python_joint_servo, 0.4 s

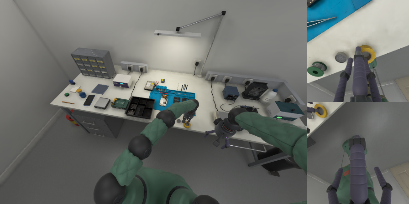R joints 9 -5 17 118 -26 50 8, 379 -291 294, 0 0 -100, 0 -100 0, 102. L joints -26 87 4 40 -21 60 39, 627 -171 43, 0 0 -100, 1 -100 0, 33. Torso joints 290. Camera 51 12 956, 62 13 -77, 20 -98 0
right.servo_j([0.153, -0.084, 0.295, 2.059, -0.459, 0.870, 0.145])
right.gripper.move(0.102)
left.servo_j([-0.457, 1.516, 0.063, 0.698, -0.362, 1.052, 0.675])
left.gripper.move(0.033)
torso.move(0.290)

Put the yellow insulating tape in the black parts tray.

right.servo_j([0.152, -0.088, 0.294, 2.061, -0.458, 0.872, 0.145])
left.servo_j([-0.456, 1.502, 0.069, 0.713, -0.364, 1.045, 0.678])
